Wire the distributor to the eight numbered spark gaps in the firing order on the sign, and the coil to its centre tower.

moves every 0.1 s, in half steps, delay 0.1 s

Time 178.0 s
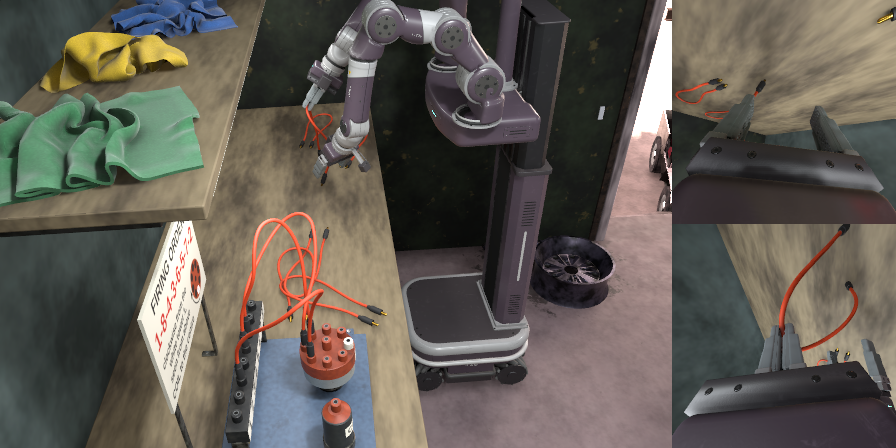C536 R462689656442582498582557497006e542598684 L477726625465582545421500439080e517611600

L496526527499520511500
R501500503 L495534533499526515500
L494540539500530518500
L493540541502532519500
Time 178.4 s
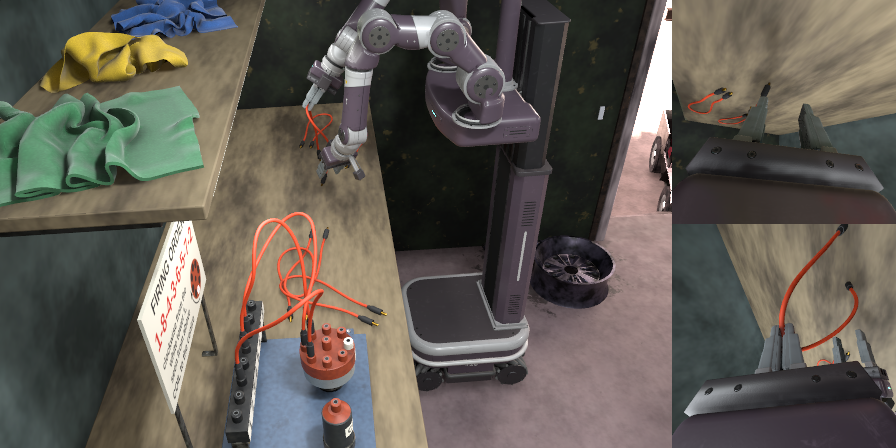C536 R462690656442582498582557497006e542598684 L476732631465579550413492452045e514618602

L494542544502532519500
L494544544499530520500
L495542542499526520500
L494536539501524516489
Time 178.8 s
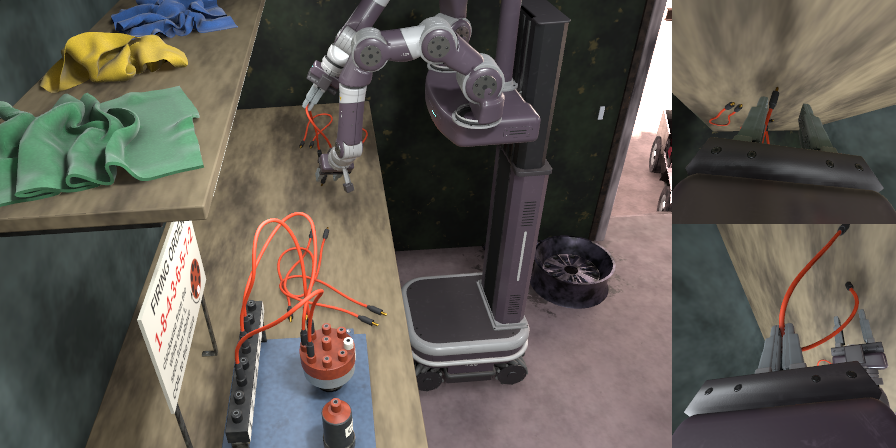C536 R462690656442582498582558497006e542598684 L474742640468574558406480473045e509630605

L496530536502518514500
L496526531501514512500
L498522532501508507500
L498518532500506504500
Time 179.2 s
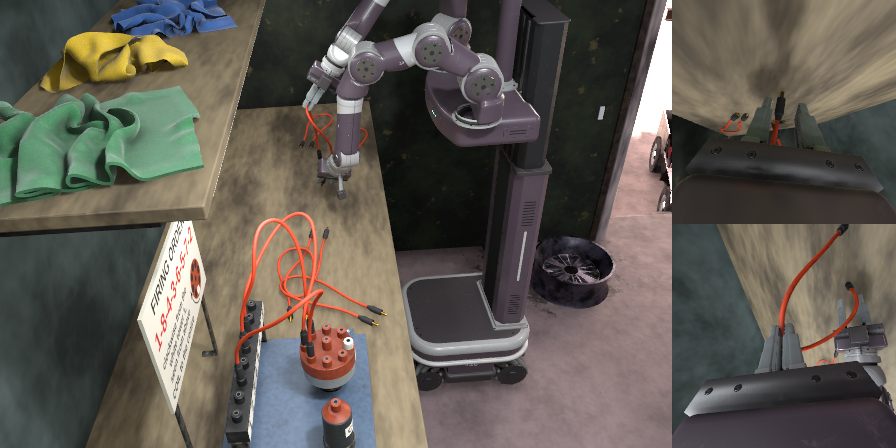C536 R462690656442582498582557497006e542598684 L472749647469571563405472485034e507639609

L498518532
L497516528
L498508517
hold
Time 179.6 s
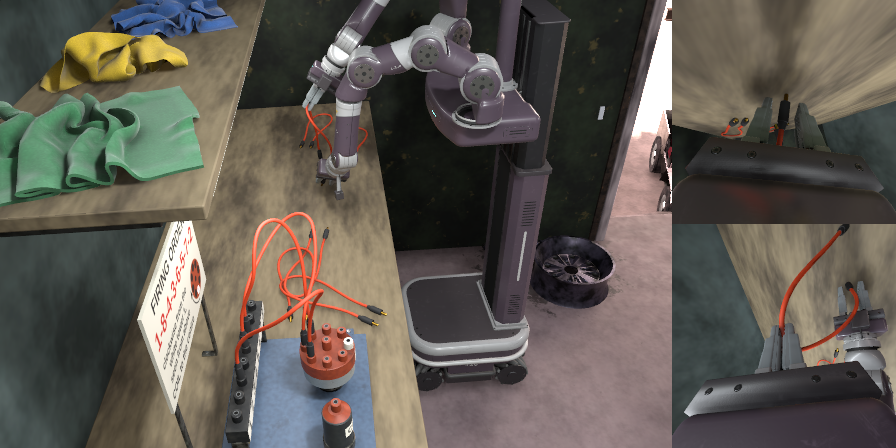C536 R462690656442582498582557497006e542598684 L472753653469571564405471487034e506644614

L502498501
L502498501500500500466
hold
hold
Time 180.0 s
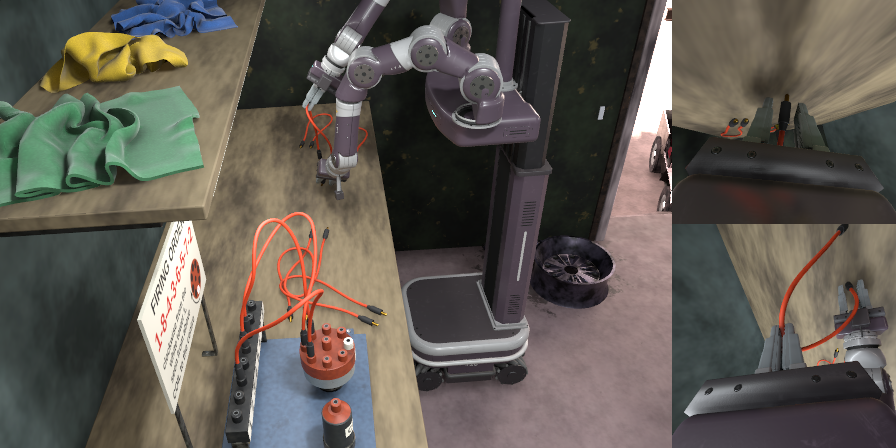C536 R462690656442582498582557497006e542598684 L471753654469571564405471487017e506644615

hold
hold
hold
hold
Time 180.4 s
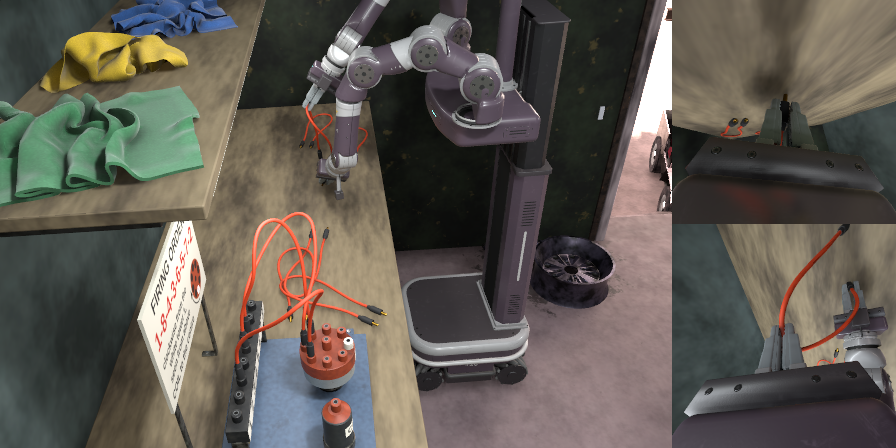C536 R462690656442582498582557497006e542598684 L471753654469571564405471487014e506644615

hold
hold
R502508501 L496482494497496501500
R503520499 L489462486496492500500
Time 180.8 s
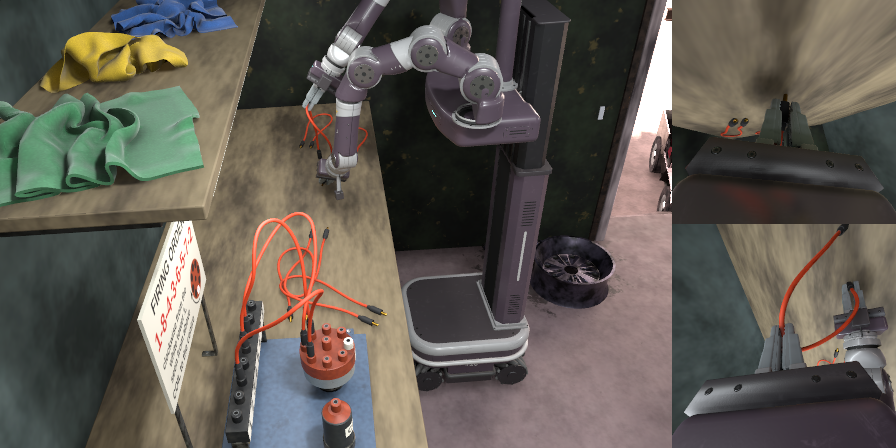C536 R462690656442582497582558497006e542598684 L471752653469571563405471487014e506644615

R504522500 L481438475494490499500
R504520500 L472420466494486499500
R504518502 L468408462491482500500
R502516501500500500534 L466404461491480500500
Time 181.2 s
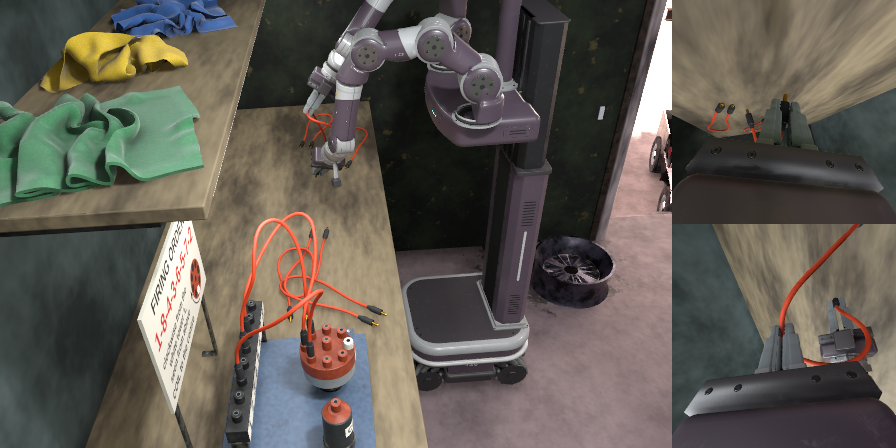C536 R462695656443582498582557497006e541601683 L466739647463574557407470479014e508632613

R502508501 L465402463490478502500
R505502503 L464400464489478504500
R518494509502500501500 L465398472488476505500
R533488519502502501500 L463396480488474507500
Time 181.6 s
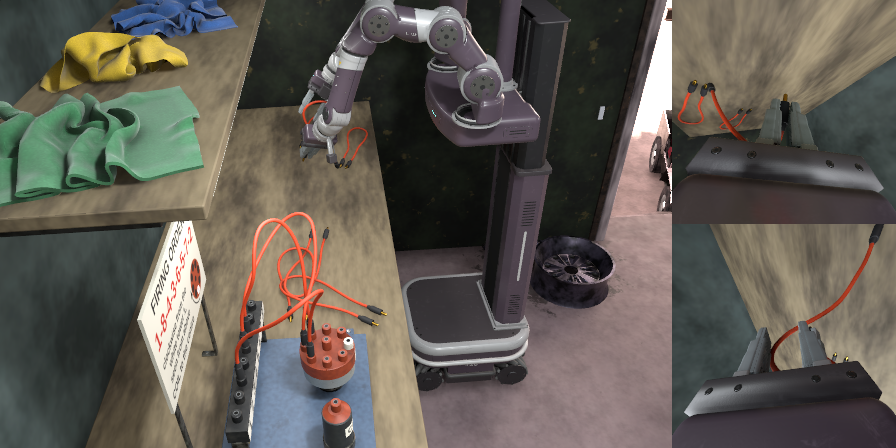C536 R462696656443582498582557497040e541603683 L459718639454577544412466467014e516614612

R550490534502504501500 L465396494487474509500
R558500549500504500500e538480528 L465396507486472511500
R542524563490506497500e521494530 L470408525488474507500
R520548568480508495500e503516535 L474420539491476505500e522478520
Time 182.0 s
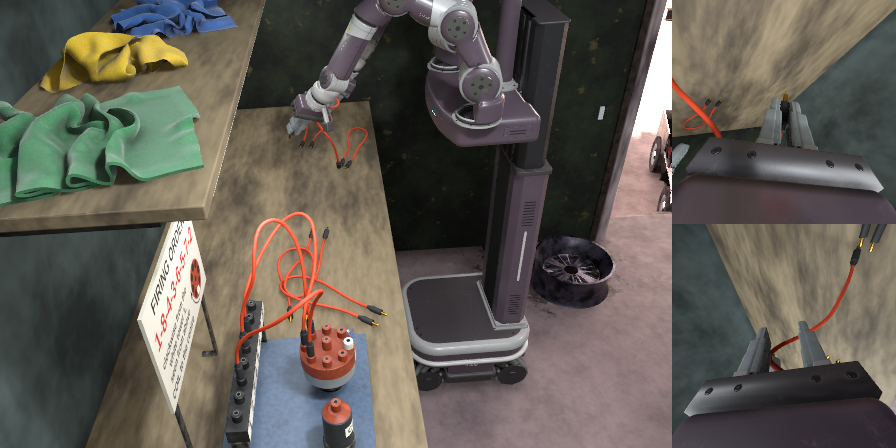C536 R472696664442582499581558495040e549600688 L451697639441577527422456455014e526600615

R503562566474506489500 L478432545496478500500
R498562559472506484500 L482440545498480495500
R497556552471504481500 L487452536501484494500
R497548547469504480500 L495470524501490494500
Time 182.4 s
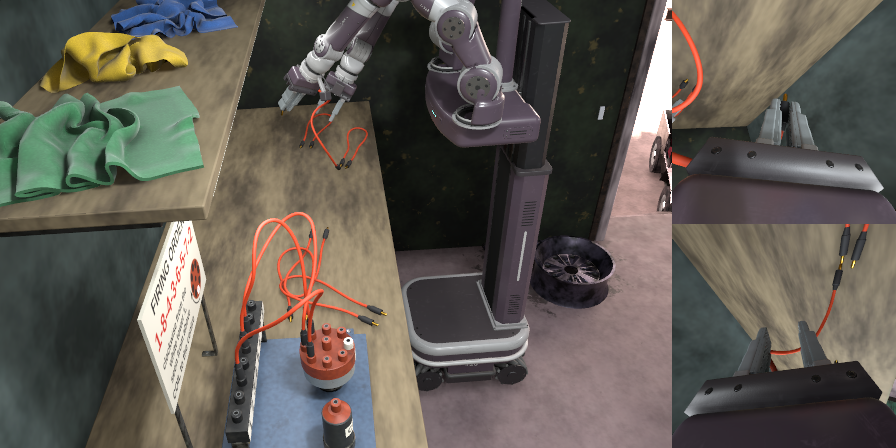C536 R473709678450585485586547480040e546605695 L446684647439578515430456445014e532593622

R498544541470504479500 L498484513
R499540538470502479500
R498536535470502479500
R499532533469504478540
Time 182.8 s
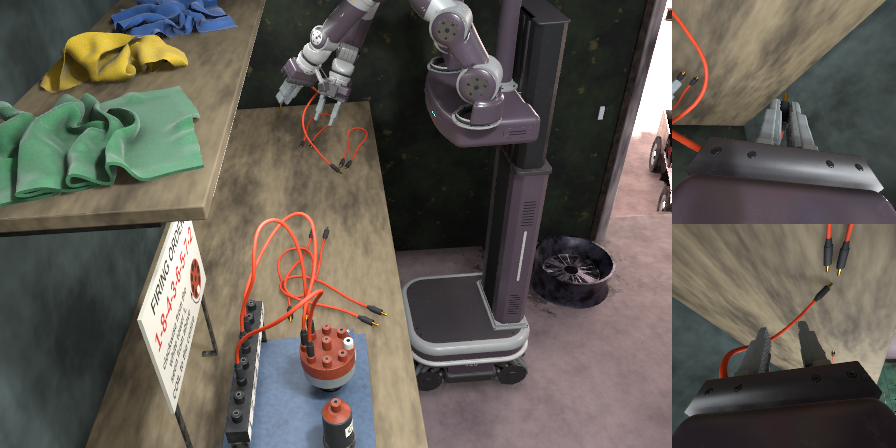C536 R472718686463587466591527470040e530607703 L445681650440579513430457442014e532592624

R498530530470504479500 L504498500
R500526527474504480500
R504516520481502484500
R502508514488502488500
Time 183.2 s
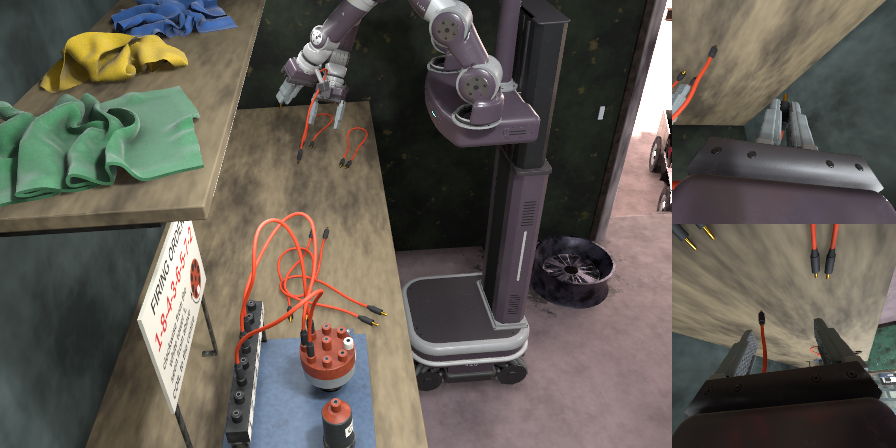C536 R472724693476583449593505464080e518614714 L445681650440579513430457443014e532592624

hold
hold
hold
hold
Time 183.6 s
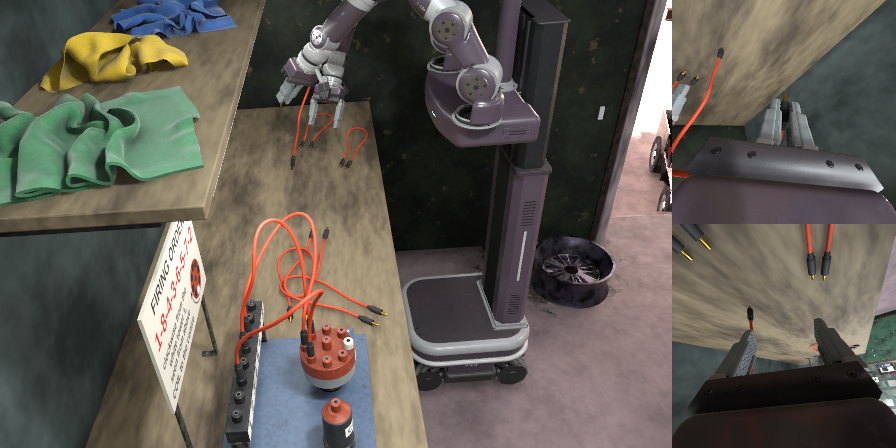C536 R472725694479582446593500463080e516616717 L445681650441579513430457443014e532592624

hold
R502498496 L504500497
L504500496
hold
